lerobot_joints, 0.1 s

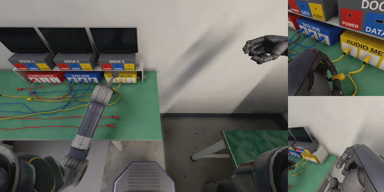R joints 78 88 -71 61 140 -87 -3, 480 -384 1142, -16 81 -56, 98 20 0, 11, tips 17 29 107, 18 66 108, 6 43 74, -10 40 66, -22 39 60. L joints 36 18 -53 105 -13 -80 82, 540 187 865, 40 -30 -87, -60 -80 0, 2, tips 17 -35 106, 18 -57 108, 7 -45 62, -10 -43 56, -22 -41 51. Torso joints 559. Base. Head 0 54. Camera 106 -1 1411, 59 0 -81, 0 -100 0
{"right_j1.pos": 78.1, "right_j2.pos": 87.8, "right_j3.pos": -70.6, "right_j4.pos": 61.3, "right_j5.pos": 139.5, "right_j6.pos": -86.6, "right_j7.pos": -2.7, "right_grip.pos": 11, "right_thumb_x.pos": 17.5, "right_thumb_y.pos": 28.7, "right_thumb_z.pos": 106.8, "right_index_x.pos": 17.9, "right_index_y.pos": 65.9, "right_index_z.pos": 107.5, "right_middle_x.pos": 6.0, "right_middle_y.pos": 43.3, "right_middle_z.pos": 74.3, "right_ring_x.pos": -9.8, "right_ring_y.pos": 40.2, "right_ring_z.pos": 66.2, "right_little_x.pos": -21.5, "right_little_y.pos": 38.9, "right_little_z.pos": 59.9, "left_j1.pos": 35.9, "left_j2.pos": 18.3, "left_j3.pos": -52.6, "left_j4.pos": 105.1, "left_j5.pos": -13.4, "left_j6.pos": -79.6, "left_j7.pos": 81.8, "left_grip.pos": 2, "left_thumb_x.pos": 17.4, "left_thumb_y.pos": -34.6, "left_thumb_z.pos": 106.1, "left_index_x.pos": 18.5, "left_index_y.pos": -57.3, "left_index_z.pos": 108.2, "left_middle_x.pos": 6.8, "left_middle_y.pos": -45.0, "left_middle_z.pos": 62.4, "left_ring_x.pos": -10.1, "left_ring_y.pos": -43.1, "left_ring_z.pos": 55.7, "left_little_x.pos": -21.8, "left_little_y.pos": -41.4, "left_little_z.pos": 51.0, "t1.pos": 559.4, "forward.pos": 0.0, "left.pos": 0.0, "turn_left.pos": 0.0, "pan.pos": 0.1, "tilt.pos": 54.0}

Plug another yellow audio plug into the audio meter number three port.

{"right_j1.pos": 78.1, "right_j2.pos": 87.8, "right_j3.pos": -70.6, "right_j4.pos": 61.2, "right_j5.pos": 139.6, "right_j6.pos": -86.6, "right_j7.pos": -2.7, "right_grip.pos": 12, "right_thumb_x.pos": 17.5, "right_thumb_y.pos": 28.6, "right_thumb_z.pos": 106.8, "right_index_x.pos": 17.6, "right_index_y.pos": 65.3, "right_index_z.pos": 107.6, "right_middle_x.pos": 6.0, "right_middle_y.pos": 43.3, "right_middle_z.pos": 74.6, "right_ring_x.pos": -9.6, "right_ring_y.pos": 40.3, "right_ring_z.pos": 66.4, "right_little_x.pos": -21.3, "right_little_y.pos": 39.3, "right_little_z.pos": 59.9, "left_j1.pos": 22.6, "left_j2.pos": 23.7, "left_j3.pos": -52.3, "left_j4.pos": 99.4, "left_j5.pos": -20.4, "left_j6.pos": -89.4, "left_j7.pos": 100.0, "left_grip.pos": 0, "left_thumb_x.pos": 18.8, "left_thumb_y.pos": -46.5, "left_thumb_z.pos": 99.6, "left_index_x.pos": 20.7, "left_index_y.pos": -45.6, "left_index_z.pos": 101.4, "left_middle_x.pos": 6.8, "left_middle_y.pos": -45.0, "left_middle_z.pos": 62.3, "left_ring_x.pos": -10.2, "left_ring_y.pos": -43.4, "left_ring_z.pos": 55.5, "left_little_x.pos": -21.4, "left_little_y.pos": -41.3, "left_little_z.pos": 51.1, "t1.pos": 559.4, "forward.pos": 0.2, "left.pos": -0.1, "turn_left.pos": 0.0, "pan.pos": -0.1, "tilt.pos": 53.8}
